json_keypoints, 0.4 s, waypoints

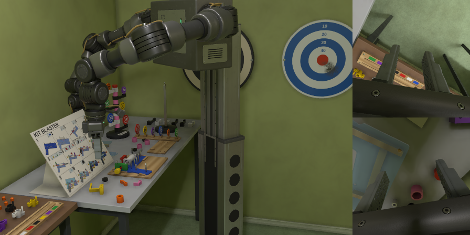R 380 -532 86, -1 1 -100, 100 -5 -1, 71. L 550 199 261, 0 0 -100, 42 91 0, 35. Base. Camera 992 1447 716, -50 -83 -25, -85 52 -3
{"right": {"points": [380.9, -532.5, 205.5, 334.8, -529.3, 85.9, 425.4, -533.9, 85.2]}, "left": {"points": [550.3, 199.1, 380.7, 561.8, 223.5, 260.6, 539.0, 174.0, 260.7]}, "base": [0.0, 0.0, 0.000]}

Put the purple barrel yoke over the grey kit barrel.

{"right": {"points": [487.8, -491.1, 193.8, 443.7, -480.9, 73.8, 532.4, -500.1, 73.8]}, "left": {"points": [550.4, 199.3, 380.6, 561.9, 223.7, 260.5, 539.0, 174.1, 260.7]}, "base": [0.1, 0.0, 0.000]}
